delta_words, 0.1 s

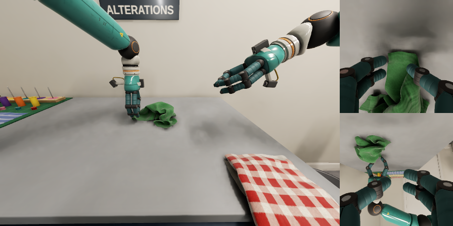R 147 68 328, -84 54 1, -1 0 -100, 18, tips 0 -17 144, 12 19 145, -12 17 145. L -142 202 431, 0 100 -5, 0 5 100, 31, tips 0 25 146, 12 -23 147, -12 -24 147. Base. Head 0 26. Camera 997, 0 44 90, 100 0 0

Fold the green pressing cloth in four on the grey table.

R right 0 tipaway 0 open 8t500495502i500502502m500504501 L right 0 open 1t500500500i500499500m500500500 B500500500 E500500
